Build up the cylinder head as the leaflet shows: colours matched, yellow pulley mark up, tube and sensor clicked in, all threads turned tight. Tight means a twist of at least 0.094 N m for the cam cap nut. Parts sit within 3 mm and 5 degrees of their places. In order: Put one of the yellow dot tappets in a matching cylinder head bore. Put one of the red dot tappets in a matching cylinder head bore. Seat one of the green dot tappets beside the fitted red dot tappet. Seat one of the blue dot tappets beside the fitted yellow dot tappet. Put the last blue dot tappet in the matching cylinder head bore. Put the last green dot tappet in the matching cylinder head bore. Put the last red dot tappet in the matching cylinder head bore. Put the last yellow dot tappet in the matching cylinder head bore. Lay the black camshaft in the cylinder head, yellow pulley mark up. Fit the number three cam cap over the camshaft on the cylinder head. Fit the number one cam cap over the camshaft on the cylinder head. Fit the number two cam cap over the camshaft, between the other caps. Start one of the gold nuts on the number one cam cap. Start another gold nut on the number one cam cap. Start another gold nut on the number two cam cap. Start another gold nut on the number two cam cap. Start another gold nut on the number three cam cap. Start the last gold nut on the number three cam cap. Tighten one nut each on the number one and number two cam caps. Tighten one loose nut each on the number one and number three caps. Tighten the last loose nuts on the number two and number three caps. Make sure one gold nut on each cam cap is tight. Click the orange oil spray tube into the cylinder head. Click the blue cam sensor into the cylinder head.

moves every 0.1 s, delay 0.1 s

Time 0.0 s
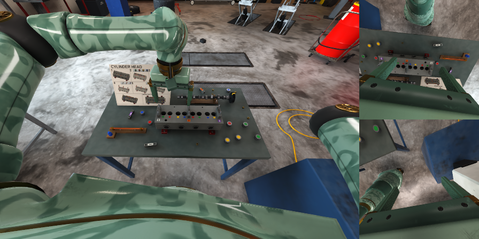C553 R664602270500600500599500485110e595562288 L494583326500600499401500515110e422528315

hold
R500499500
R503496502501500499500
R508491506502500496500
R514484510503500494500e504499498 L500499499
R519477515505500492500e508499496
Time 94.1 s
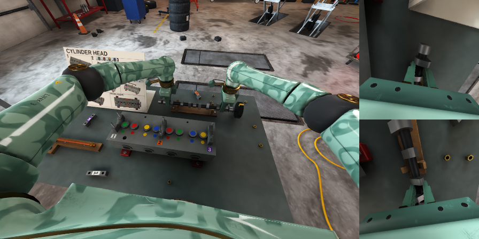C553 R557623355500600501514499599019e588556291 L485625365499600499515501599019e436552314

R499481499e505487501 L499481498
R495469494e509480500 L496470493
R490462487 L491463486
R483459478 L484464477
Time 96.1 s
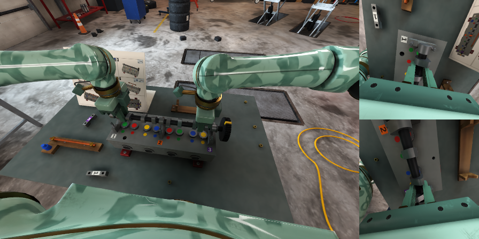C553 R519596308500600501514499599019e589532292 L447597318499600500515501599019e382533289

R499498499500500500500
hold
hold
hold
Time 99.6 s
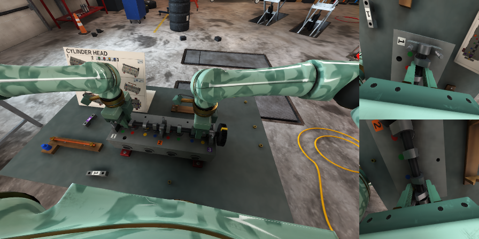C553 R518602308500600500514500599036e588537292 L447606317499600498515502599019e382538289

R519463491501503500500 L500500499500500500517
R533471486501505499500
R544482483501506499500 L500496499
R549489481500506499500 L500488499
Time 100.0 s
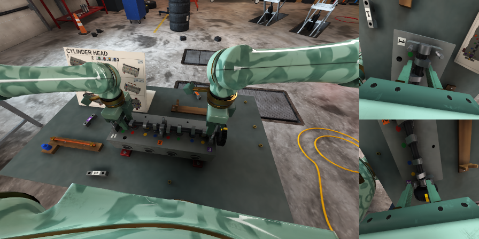C553 R528589304500600502519498598036e596526288 L447606317500600498515502599036e382538290

R550493480499506500514 L498477500
R550495479499507500500 L494465502
R551496479499507500500 L482466506501501500500
R551496479499507499500 L466478512502502500500
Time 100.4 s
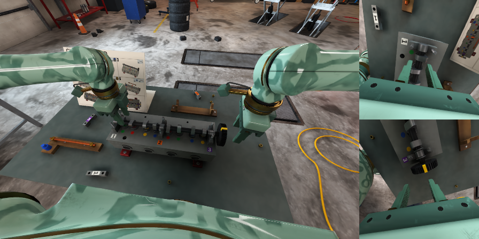C553 R549586296500600502528498596050e614524274 L445595318500600499515501599036e381534288

R550496480500507499500 L455494516501503500500
R549496480500507499500 L451506517500503500500
R550497480499506499500 L453515517500503500540
R550497480499506500500 L457522516500503501540
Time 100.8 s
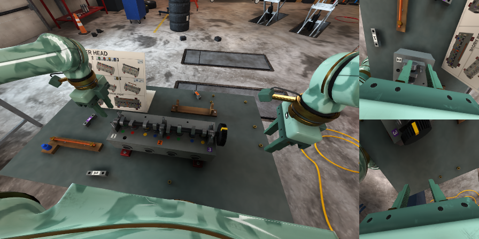C553 R569584288500600502537498593050e630527252 L427593325501600500519500598038e373535278

R548497481499506500500 L458527515500503501539
R544497482499506499500 L458528515
R536497485500505499500 L457529515501502501500
R524498490500503499500 L458528515501503501500
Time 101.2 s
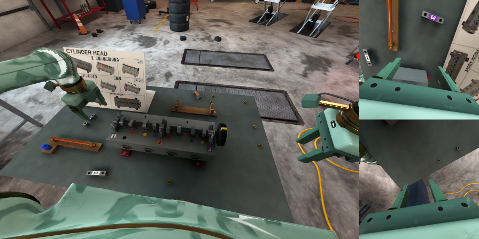C553 R588583280500600502545499589050e637533229 L409604331500600499522500597092e370539272

R514500494 L458528515501503500500
R506500498499501499500 L458529516500503500500
L460528515500503501500e503503506
L463525513
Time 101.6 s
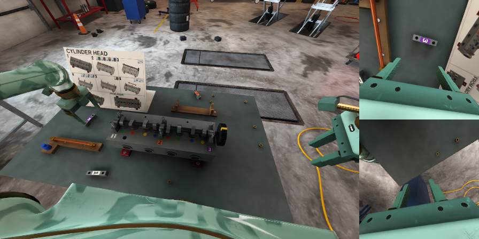C553 R593583278500600501547499588050e638535221 L392616338501600499527501596092e369542271

L471518511501502501500
L480513507
L490507504
hold
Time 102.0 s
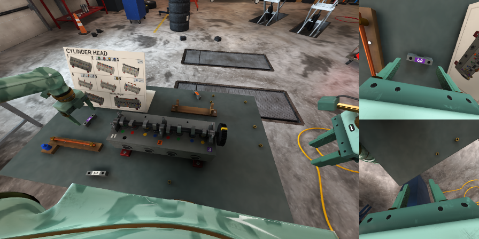C553 R593582278501600501547499588050e638535221 L381623341500600499529501596092e371543274

L500500501
L500500500
L500500500
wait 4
L500504500
L500510500
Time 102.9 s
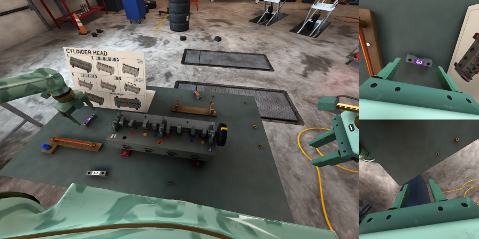C553 R593582278501600501547499588050e638535221 L381624342500600500529500596092e371544274

L500516499
L500519499
L500517499
L500511500
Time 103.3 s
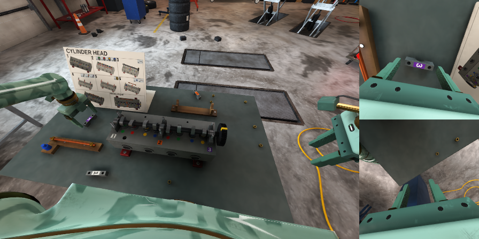C553 R593582278501600501547499588050e638535221 L381630342500600500529500596092e372546276

L500505500
hold
hold
L500499500500501499460
